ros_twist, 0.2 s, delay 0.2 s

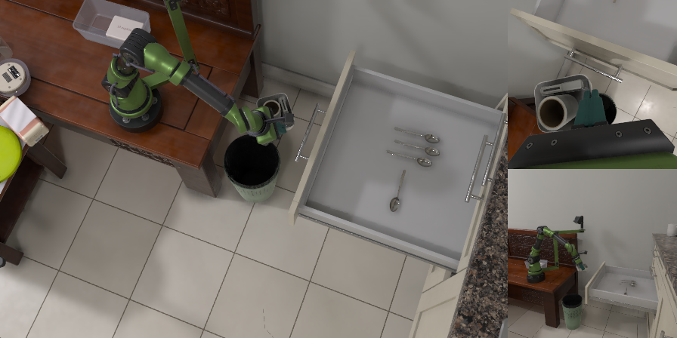R 332 362 624, -4 47 -88, 98 -16 -13, 2. Camera 933 117 2208, -31 8 -95, 40 91 -6

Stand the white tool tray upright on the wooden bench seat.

twist: {linear: {x: -0.095, y: -0.157, z: -0.081}, angular: {x: 0.00, y: 0.00, z: 0.69}}
gripper: {position: 0.000}
